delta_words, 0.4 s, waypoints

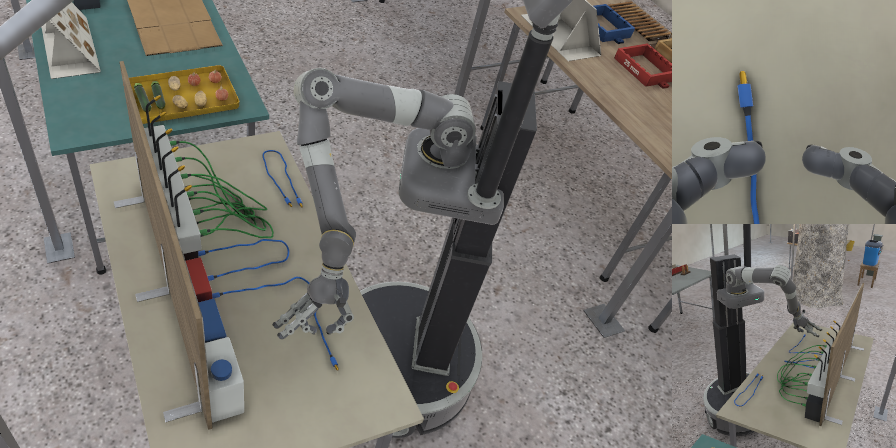R 102 1573 1045, -9 87 -48, -96 -21 -20, 27, tips 0 -26 158, 30 122 160, 0 24 160, -30 121 161. Base. Camera 2454, 7 73 68, 100 -9 0

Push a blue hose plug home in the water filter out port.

R right 31 down 17 near 13 tipaway 3 ccw 10 tipright 4 open 1t500500500i500503497m500501499r500504496 B500500500
